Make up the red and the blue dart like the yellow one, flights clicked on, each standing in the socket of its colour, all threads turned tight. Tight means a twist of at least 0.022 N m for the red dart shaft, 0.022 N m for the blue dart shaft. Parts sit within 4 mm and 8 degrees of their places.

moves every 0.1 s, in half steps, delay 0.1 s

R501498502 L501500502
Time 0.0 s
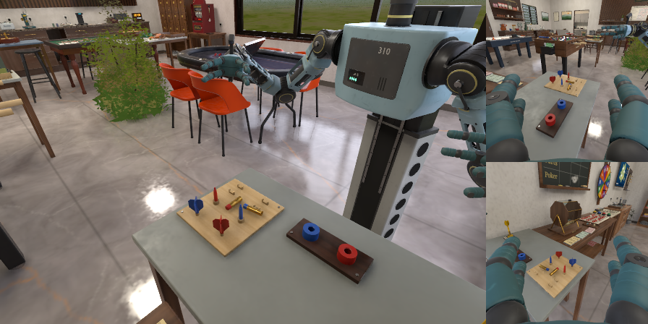C532 R487546447490507401401493509112t519434631i519566631m481566631r481434631e545584537 L594558343406507533533500594112t519566631i519434631m481434631r481566631e663593388

R501494502 L501494502
R501482502e500482500 L501482502e500482500
R503464501e500464500 L503462501e500464500
R503444501e500448500 L503446501e500448500
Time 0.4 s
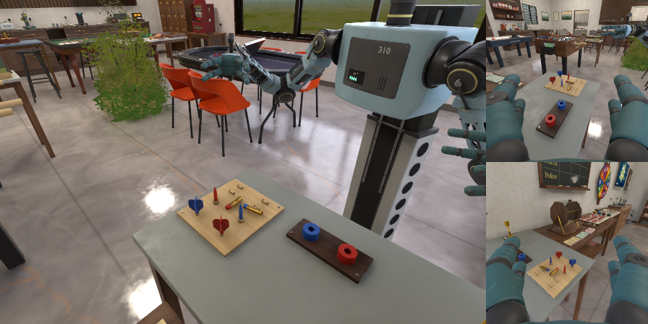C532 R487544447490507401401494509112t519434631i519566631m481566631r481434631e545583537 L594556343406507533533499594112t519566631i519434631m481434631r481566631e663593387

R503434501e496442500 L503434501e501444494
R503434501e496442500 L503436501e501444494
R501442502e498444501 L501442502e501446497
R501446502e500446500 L501446502e500448500
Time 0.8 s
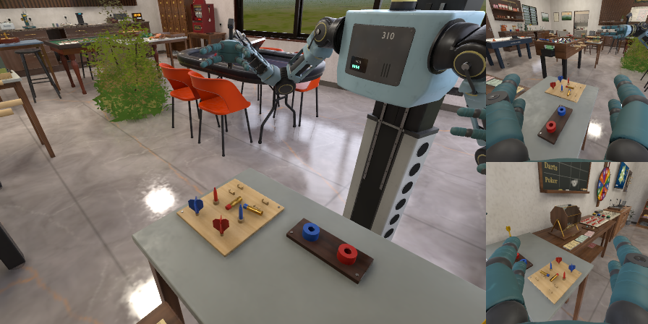C532 R487533447490507401401493509112t519434631i519566631m481566631r481434631e544574537 L594546342406507533533499594112t519566631i519434631m481434631r481566631e663584387

R501450502e502450499 L501450502e499448503
R503458501e506454498 L503458501e498450508
Re509468499 Le498466508
hold
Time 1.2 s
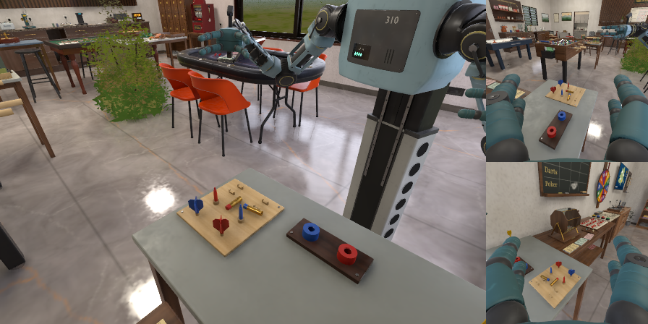C532 R487525447490507401401494509112t519434631i519566631m481566631r481434631e544565537 L594538342406507533533499594112t519566631i519434631m481434631r481566631e663575387

L501498502
R501498502 L501498502
hold
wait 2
B502497504
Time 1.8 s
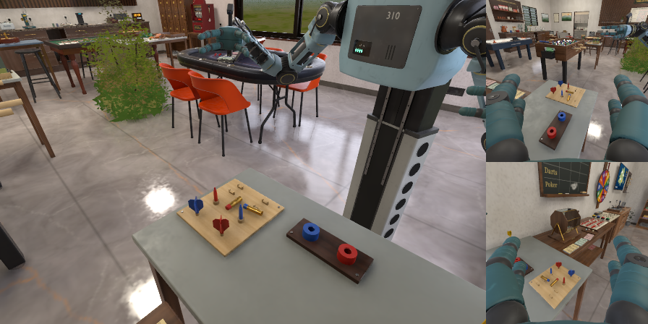C532 R487525447490507401401494509112t519434631i519566631m481566631r481434631e545563537 L594538342406507533533499594112t519566631i519434631m481434631r481566631e662573388

B510490515
B520479531
B531469546
B538462557
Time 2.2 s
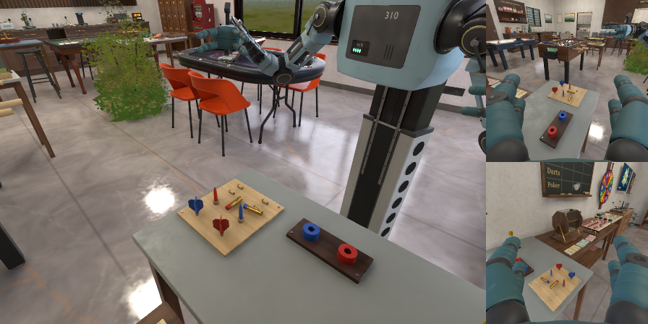C532 R484524443494507400400493505112t519434631i519566631m481566631r481434631e537563536 L596538343405506529529500596112t519566631i519434631m481434631r481566631e660573391

B543458563
B542458563
B539461559
B532468549
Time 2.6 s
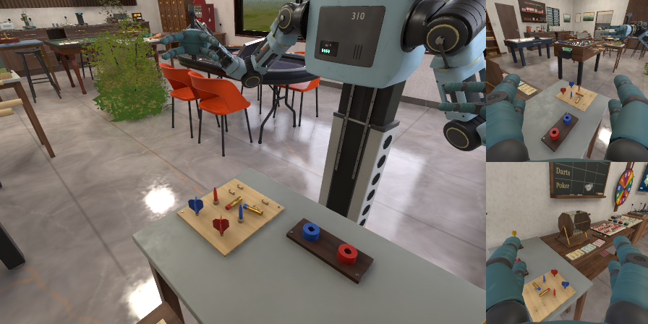C532 R463525427512507401401494488112t519434631i519566631m481566631r481434631e502563527 L591537348401507512512500599112t519566631i519434631m481434631r481566631e649573406

B523477536
B512488519
hold
hold
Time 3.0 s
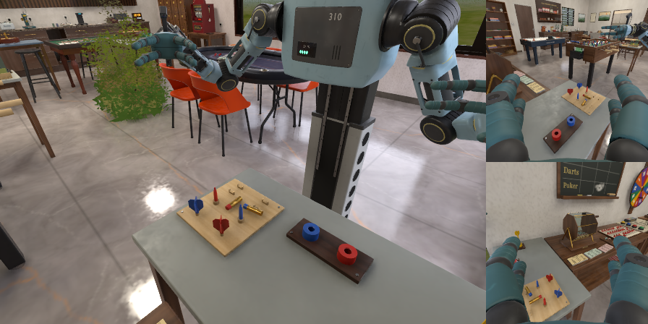C532 R454525415522507403403494477112t519434631i519566631m481566631r481434631e481563518 L589537350400507502502499600112t519566631i519434631m481434631r481566631e640573414

hold
hold
hold
hold
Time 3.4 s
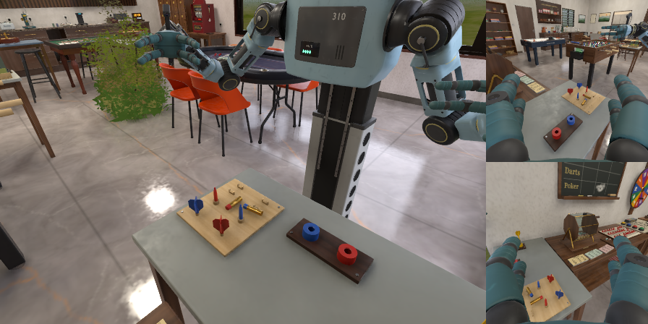C532 R456525414522507403403493477112t519434631i519566631m481566631r481434631e481563518 L591537350400507502501499600112t519566631i519434631m481434631r481566631e640573414

hold
hold
Rt500507500i500493500m500493500r500507500 L497492495505498508500t500493500i500507500m500507500r500493500
Rt500512500i500488500m500488500r500512500 L486482485513496518500t500488500i500512500m500512500r500488500
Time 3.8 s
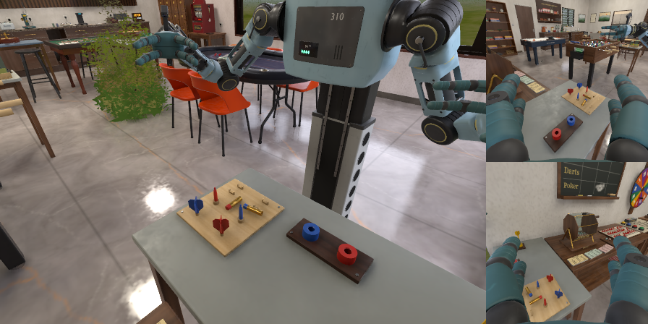C532 R455525414523507403403494477112t519434631i519566631m481566631r481434631e481563518 L590537350400507502501499600112t519566631i519434631m481434631r481566631e640573414

Rt500511500i500489500m500489500r500511500 L470464472529494534500t500488500i500512500m500512500r500488500
Rt500511499i500489499m500489499r500511499 L459450457537494547500t500489500i500511500m500511500r500489500
Rt500511500i500489500m500489500r500511500 L451440448546496558500t500489500i500511500m500511500r500489500
Rt500511500i500489500m500489500r500511500 L446436444548498564500t500489500i500511500m500511500r500489500
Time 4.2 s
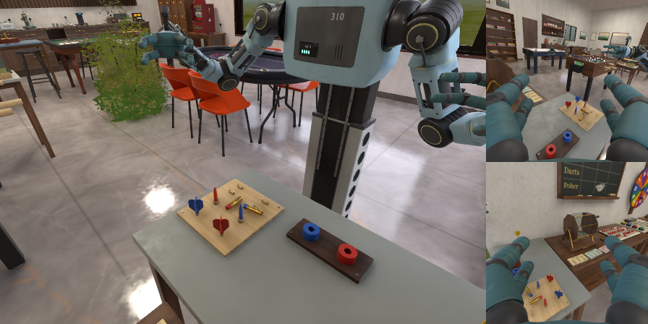C532 R455525414522507403403493477090t519447631i519553631m481553631r481447631e481563518 L586532345400491499500486599090t519552631i519447631m481447631r481553631e637575412

Rt500512500i500488500m500488500r500512500 L445434443550502568500t500496500i500506500m500506500r500494500
Rt500512500i500489500m500489500r500511500 L443432444549506571500t500482498i500529497m500529497r500471497
Rt500512500i500489500m500489500r500511500 L443432444548512572500t500497500i500505500m500505500r500495500
Rt500512500i500488500m500488500r500512500 L443432444545516571500t500480497i500530494m500530494r500470494
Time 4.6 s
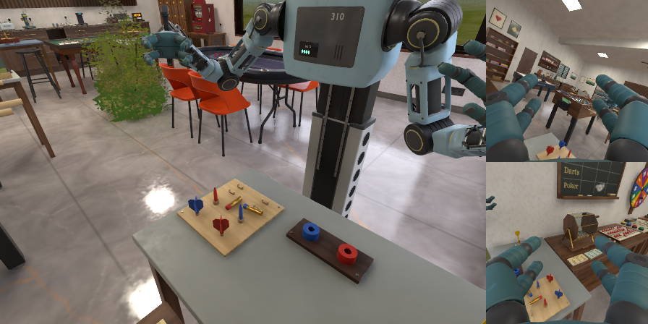C532 R455525414522507403403494477062t519462631i519540631m481540631r481460631e481563518 L577521335411456492512461591065t519541631i519460632m481460632r481540632e625579408

Rt500512500i500488500m500488500r500512500 L440432443542520570500t500506500i500490500m500490500r500510500
Rt500505500i500488500m500488500r500512500 L437434445540522567500i500489500m500489500r500511500
Rt500505500i500494500m500494500r500506500 L422446455541528557500
Rt500503500i500494500m500494500r500506500 L403460467546534542500
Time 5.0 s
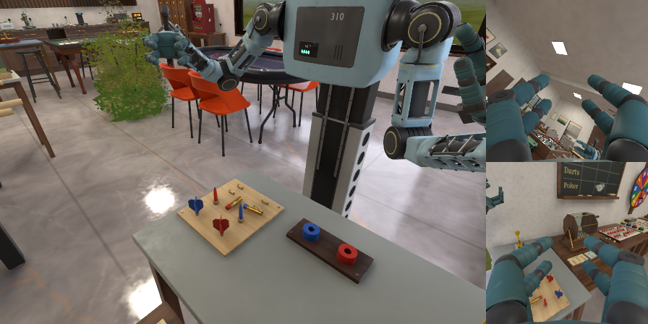C532 R455525414522507403403493477038t519475631i519529632m481529632r481471632e481563518 L568510327430429487536450579045t519533631i519472630m481472630r481528630e607581402

Rt500511497i500485495m500485495r500515495 L379480482553540523500
Rt500502499i500497499m500497499r500503499 L361496493558544509500
Rt500499500i500501500m500501500r500499500 L349506501561546499500
L344510504563548495500
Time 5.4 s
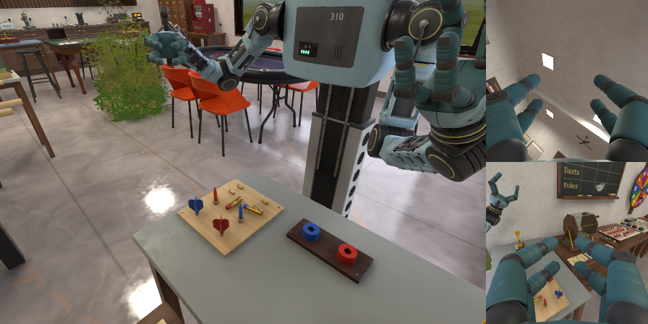C532 R455525414522507403403494477017t519483630i519516629m481516629r481484629e481563518 L548504321444420477564441549065t519540631i519459631m481459631r481541631e596580400

Rt500498501 L341512503565546494500
L341514503566544496500
L342512505568542499500
L343514507569540501500
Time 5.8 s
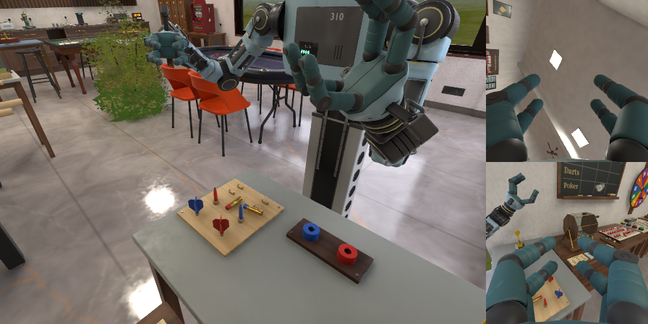C532 R455525414522507403403494477026t519479631i519521631m481521631r481479631e481563518 L521505321435432467571430506065t519541631i519459631m481459631r481541631e595578395

L350518514567538498500
L360524525561534492500
L381540552551532480500e532436383
L402556576539532468500e546424381
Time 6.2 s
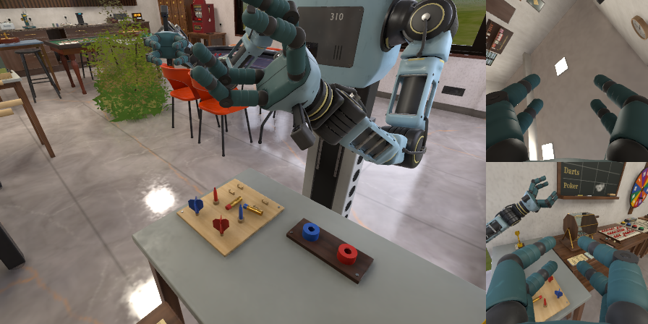C532 R454525414522507403403494477026t519479631i519521631m481521631r481479631e481563518 L494508323427446459568436463065t519541631i519459631m481459631r481541631e593572382

R506502501501500497500 L418572599530534457500e549414386
R506504501502500496500 L432576602522534453500e534412400
R504504500502500496500 L455560576514524463500e520432431
Le509458461
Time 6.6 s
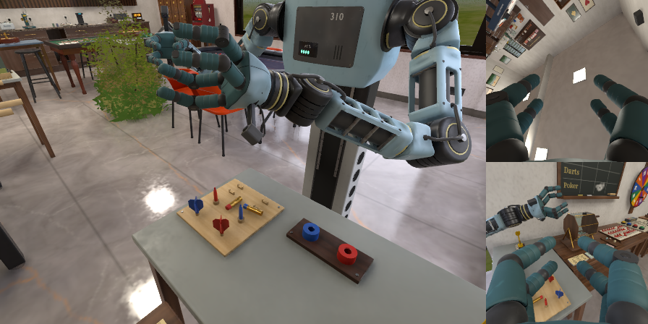C532 R455525414522507403403494477026t519479631i519521631m481521631r481479631e482564519 L479516336413466464550436442065t519541631i519459631m481459631r481541631e599561365

hold
hold
hold
hold
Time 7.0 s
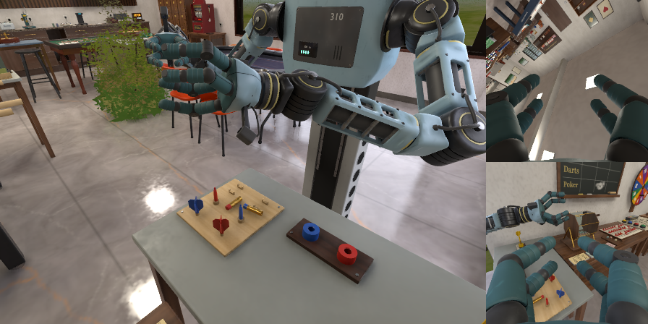C532 R455526414523508403403496477026t519479631i519521631m481521631r481479631e482563519 L475523343407479470536433435065t519541631i519459631m481459631r481541631e600556360

hold
R504498502 L504500502
hold
L506498501
R504498502
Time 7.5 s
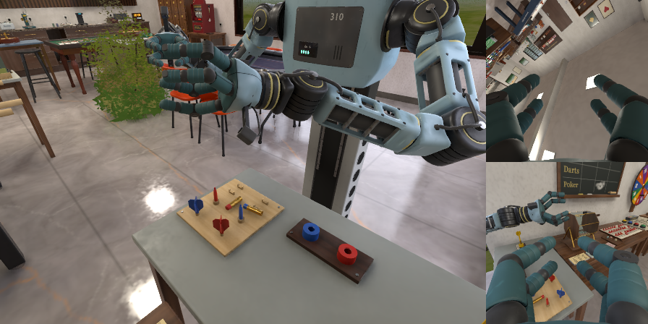C532 R455526414523508403403496477026t519479631i519521631m481521631r481479631e482563519 L475523343407479470536433435065t519541631i519459631m481459631r481541631e600556360

hold
hold
hold
R506508498503498493500 L478522540506512484500
R509518499506498484500 L453548579515522467500
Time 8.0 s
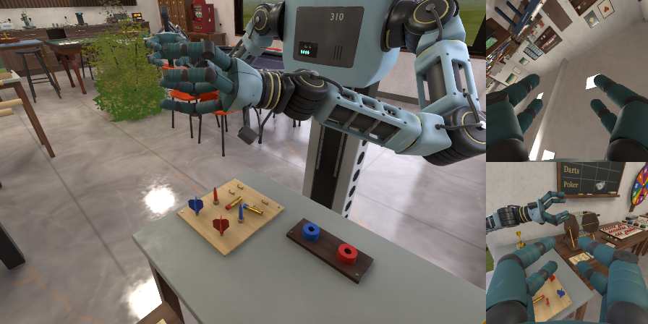C532 R455526414523508403403496477026t519479631i519521631m481521631r481479631e482563519 L475523343407479470536433435065t519541631i519459631m481459631r481541631e600555360

R512528497513498475500 L435568610519530455500
R513536499516498469500 L430576618521532451500
R517544497520498464500 L430578618522532448500
R518550495521498458500 L430578618521532447500e413424489
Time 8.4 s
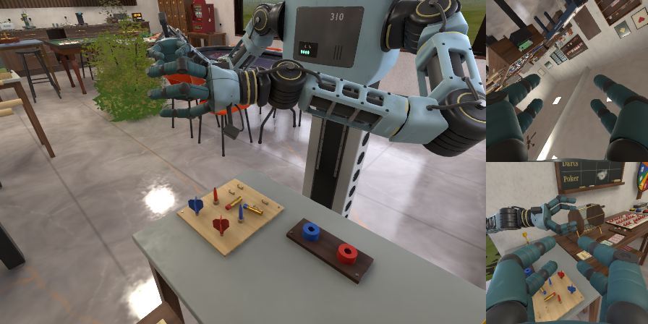C532 R457531414525511404404512476026t519479631i519521631m481521631r481479631e482563520 L464534361401505485509435424065t519541631i519459631m481459631r481541631e594546354

R520552494523498457500 L430576618520530445500
R522554493524498456500 L433574615520528445500
R520556494524498456500 L454572600516522443500
R520556494524500456500 L484572579508516441500
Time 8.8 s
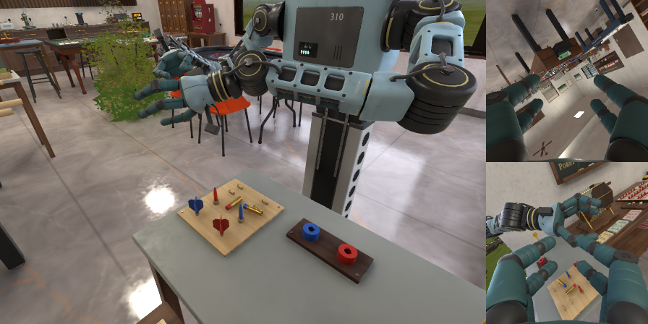C532 R460540413530516406410539478026t519479631i519521631m481521631r481479631e483563522 L452548380406535503477447419065t519541631i519459631m481459631r481541631e579534354

R521554496525502458500 L527570547497508436500
R525554494525502458500 L561568521488504432500
R525554494528502458500 L583566504483500428500
R522554493528502458500 L592568496480498427500
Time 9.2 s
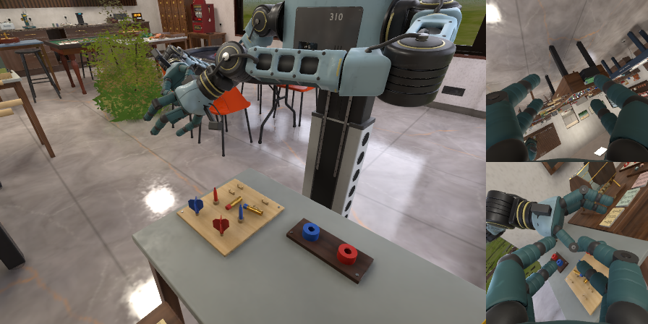C532 R463549412533521408422560485026t519479631i519521631m481521631r481479631e484563523 L455560388422563507458457420065t519541631i519459631m481459631r481541631e569524357

R520554494528502458500 L593568493480498427500
R520554494528504458500 L591570494480498427500
R520554494528506458500 L590570493482498426500
R522554493529506460500 L591570494482498426500
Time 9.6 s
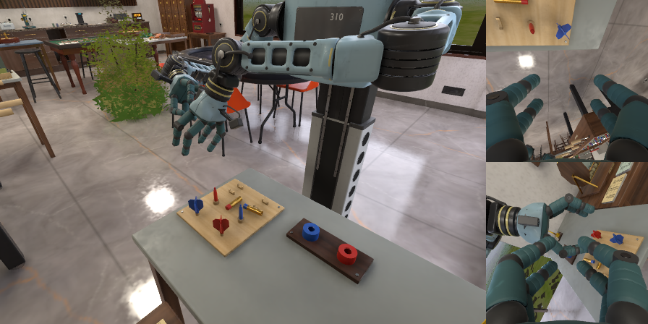C532 R466559411539527412442581499026t519479631i519521631m481521631r481479631e483562523 L472574387459591496441470425065t519541631i519459631m481459631r481541631e566519358

R522554493530506462500 L592570492482498426500
R520554494530506462500 L590572493483498428500
R517550494530506465500 L581578494485498436500
R517544494526506467500 L568580495489498445500
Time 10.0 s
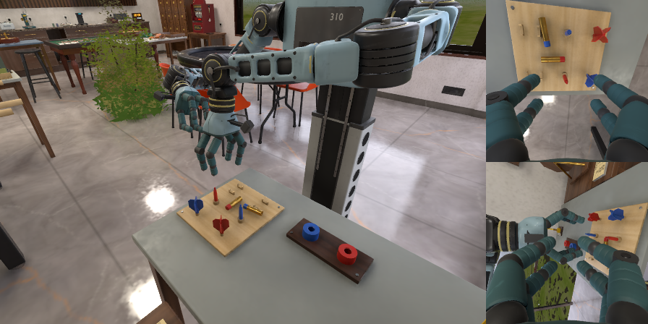C532 R469569410542532415463591516026t519479631i519521631m481521631r481479631e483562523 L488586385499599486434489426065t519541631i519459631m481459631r481541631e560519363

R516536495523506473500 L546574497493498462500
R514530496519504478500 L527560497
R511522498514504484500 L512536500497500492500e487512517
R509514499508502490500 L507518500e495504508
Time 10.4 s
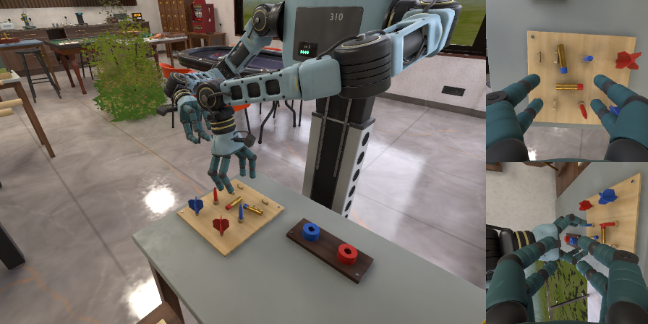C532 R471576409546536419478593529026t519479631i519521631m481521631r481479631e482562522 L496598384520596482433500426065t519541631i519459631m481459631r481541631e555525370

hold
hold
hold
hold
L503510498
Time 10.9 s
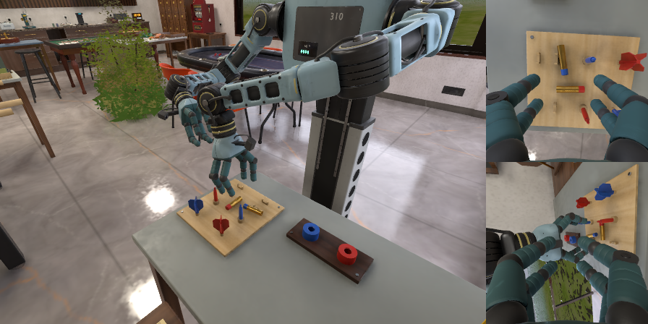C532 R472577409546536419482593531026t519479631i519521631m481521631r481479631e482562521 L496600384521596482433500426065t519541631i519459631m481459631r481541631e554525370

L504522495
L504542491
L502556489
L502560489
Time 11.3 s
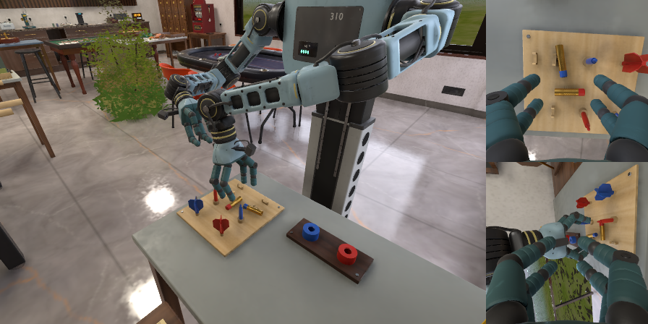C532 R472577409546536419481593531026t519479631i519521631m481521631r481479631e482562521 L496604383521596482433500426065t519541631i519459631m481459631r481541631e554527371

L504552491
L504538495
L505526497
hold
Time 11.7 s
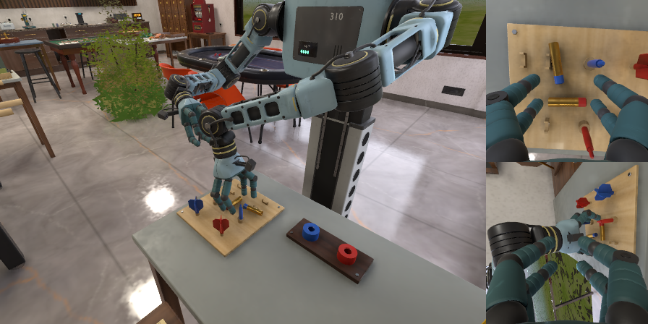C532 R472577409546536419481593531026t519479631i519521631m481521631r481479631e482562521 L496613382521596482433500426065t519541631i519459631m481459631r481541631e554532373

hold
L503500501
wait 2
Lt500495500i500505500m500505500r500495500
hold
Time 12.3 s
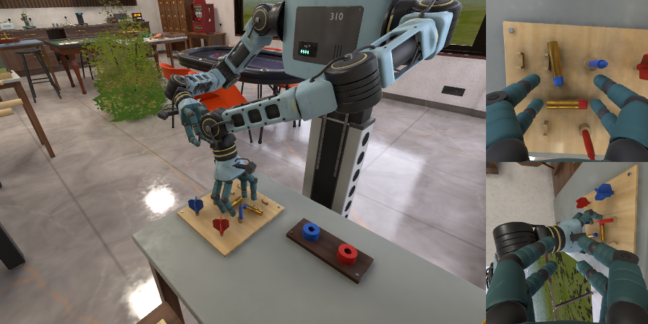C532 R472577409546536419481593531026t519479631i519521631m481521631r481479631e482562521 L496614382521596482433500426065t519541631i519459631m481459631r481541631e554533374

Lt500495500i500505500m500505500r500495500
Lt500495500i500505500m500505500r500495500
Lt500495500i500505500m500505500r500495500
Lt500499500i500502500m500502500r500498500
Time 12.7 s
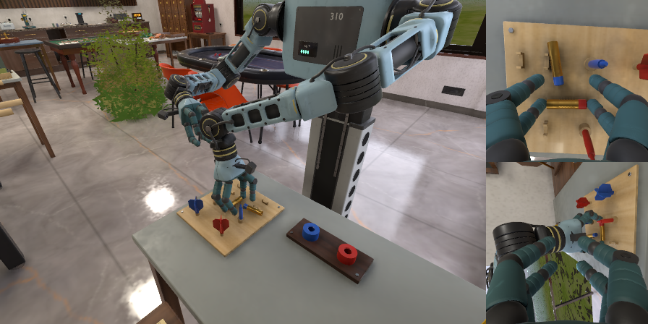C532 R472577409546536419481593531026t519479631i519521631m481521631r481479631e482562521 L496614382521596482433500426053t519534631i519465631m481465631r481535631e554533374

Lt500497499i500506499m500507499r500493499
Lt500493499i500512498m500514498r500486498
Lt500491498i500515497m500518497r500482497
Lt500493499m500517497r500483497
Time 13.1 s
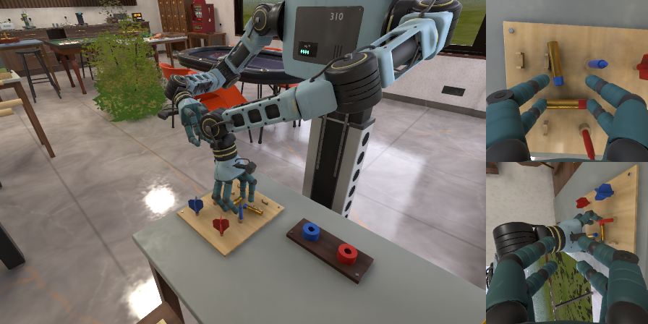C532 R472577409546536419481593531026t519479631i519521631m481521631r481479631e482562521 L496614382521596482433500426039t519528630i519473630m481466631r481534631e554533374

L503494501t500505501i500493501m500503500r500497500
L503486501t500507502
R504502495 L503464501i500490502m500504500r500496500
R509506485 L503432501m500505500r500495500
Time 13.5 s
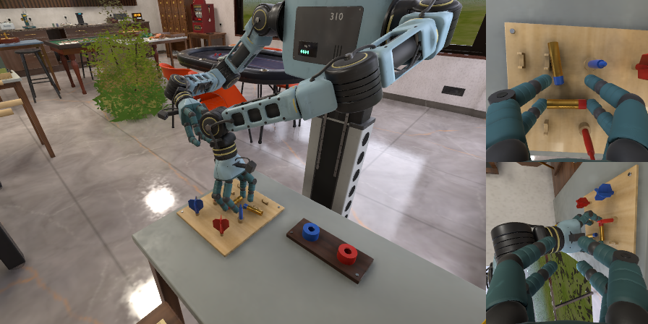C532 R472577409546536419481593531026t519479631i519521631m481521631r481479631e482562521 L496613382521596482433500426042t519530631i519472630m481466631r481534631e554533374

R517512470 L498408501506504506500i500498501m500506500r500494500e510450468
R523520454502500499500 L492396503515508509500m500507500r500493500
R527522450 L480404506529516520500
R523520454 L468422509542526528500m500508499r500492499
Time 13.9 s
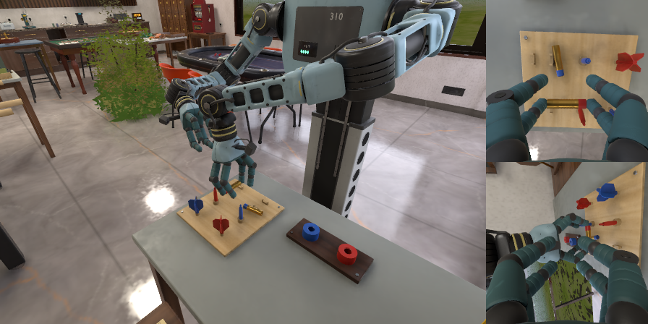C532 R474579404546536419482593531026t519479631i519521631m481521631r481479631e482564518 L495600382518597484432500427046t519531631i519469631m481466632r481534632e556526368

R517512468 L459440510550532537500
R511506484 L457452511553534542500m500509499r500491499
L461460510547532541500r500490499
L469470508537524536500m500510498r500490498
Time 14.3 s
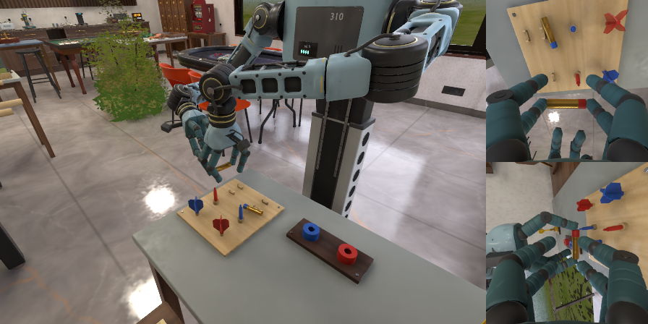C532 R477582398547537419482593532026t519479631i519521631m481521631r481479631e482566513 L487588385496599513418504442046t519531631i519469631m481466632r481534632e563524361

L480480506523516526500r500489498
Lm500511498
Lr500489498
Lm500512498r500488498
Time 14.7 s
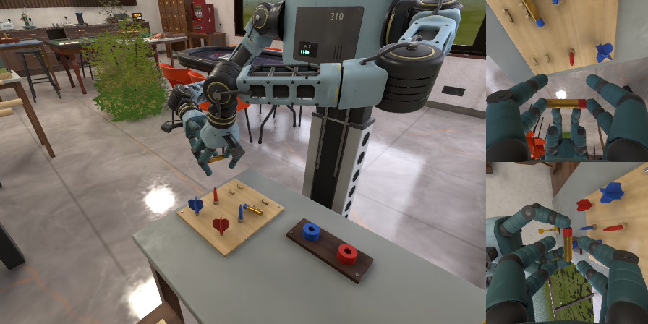C532 R477582398546537419482593532026t519479631i519521631m481521631r481479631e482566513 L483585386485595527413500451046t519531631i519469631m481466631r481534631e567527359

Lm500513498
Lr500487498
Lm500514498
R504502495 Lm500514497r500487497
R506504491 Lm500515497r500486497
R511508484
R515510479499498503500 Lm500515497r500485497
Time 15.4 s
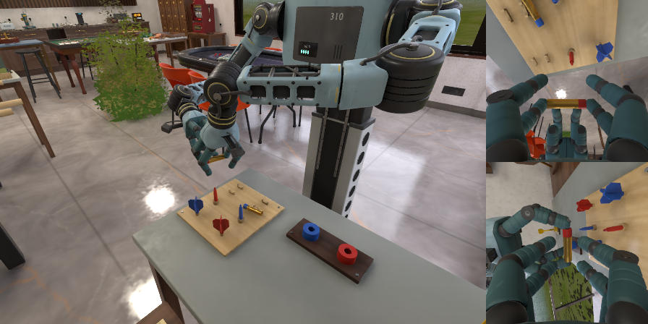C532 R477582397546537419482593532026t519479631i519521631m481521631r481479631e482566512 L483585386485595527413500450046t519531631i519469631m481466631r481534631e568527358

R517512475e509514473 Lm500516497
R516510476 Lr500484497
R514508481 Lm500517497
R510504489 Lr500483497
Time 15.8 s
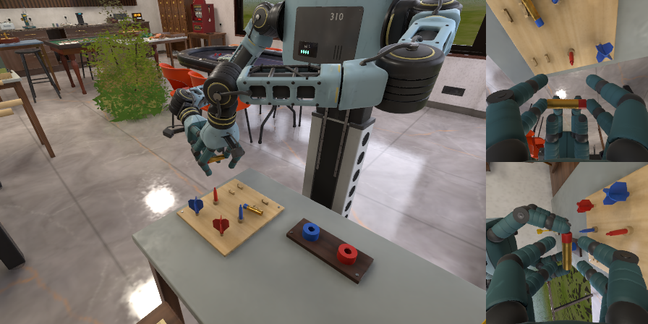C532 R479584394547537420481593531026t519479631i519521631m481521631r481479631e483568508 L483585386485595527413500450046t519531631i519469631m481467631r481534631e568527358

R506502494
Lm500518496r500482496
hold
Lm500519496r500481496
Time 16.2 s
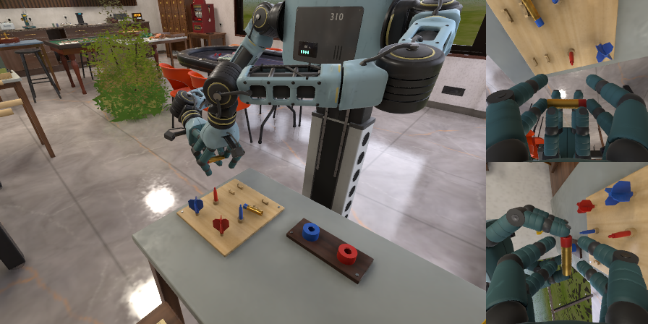C532 R480585392547537420481593532026t519479631i519521631m481521631r481479631e484569507 L483585386485595527413500450046t519531631i519469631m481467631r481533631e568527358

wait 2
Rt500505500i500496500m500496500r500504500 Lm500520496r500480496
hold
Rt500505500i500496500m500496500r500504500 Lm500521495r500479495
Rt500505500i500496500m500496500r500504500
Rt500505500i500496500m500496500r500504500 Lr500478495
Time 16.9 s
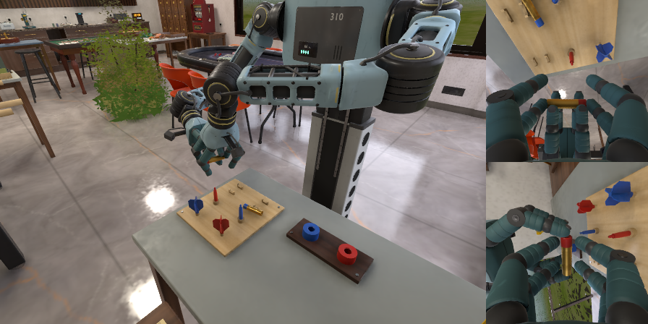C532 R480585392547537420481593532017t519484631i519517631m481517631r481483631e484569507 L483585386485595527413500450046t519531631i519469631m481467631r481533631e568527358

Rt500505500i500496500m500496500r500504500 Lm500522495
Rt500500499i500496500m500496500r500504500
Rt500499499i500501500m500498500r500504500 Lm500523495r500477495
Rt500505499i500496499m500496499r500504499
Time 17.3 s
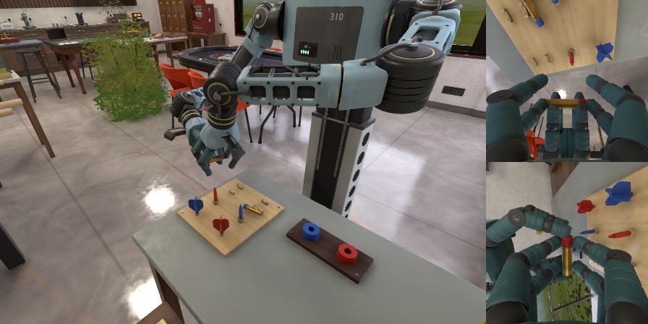C532 R480585392547537420481593531012t519487631i519514631m481514631r481486631e484569507 L483585386485595527413500450046t519531631i519469631m481467631r481533631e568527358

Rt500512496i500487494m500487494r500513494 Lr500476495
Rt500517493i500477489m500478489r500521489 Lm500524494
Rt500517492i500475487m500476487r500524487 Lr500476494
Rr500523488 Lr500475494
